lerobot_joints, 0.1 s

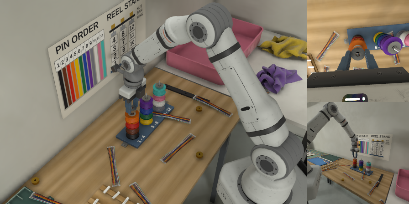R joints 63 37 100 1 39 -9, 323 -500 947, 4 -5 -100, -81 -58 0, 35. Torso joints 549. Base. Camera 627 495 1896, -27 -70 -66, -93 36 1
{"j1.pos": 62.5, "j2.pos": 36.9, "j3.pos": 100.2, "j4.pos": 0.9, "j5.pos": 39.0, "j6.pos": -8.9, "grip.pos": 32, "t1.pos": 548.6, "forward.pos": 0.0, "left.pos": 0.0, "turn_left.pos": 0.0}

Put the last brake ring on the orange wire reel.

{"j1.pos": 62.5, "j2.pos": 37.5, "j3.pos": 100.3, "j4.pos": 0.9, "j5.pos": 38.4, "j6.pos": -8.9, "grip.pos": 24, "t1.pos": 548.6, "forward.pos": 0.0, "left.pos": 0.0, "turn_left.pos": 0.0}
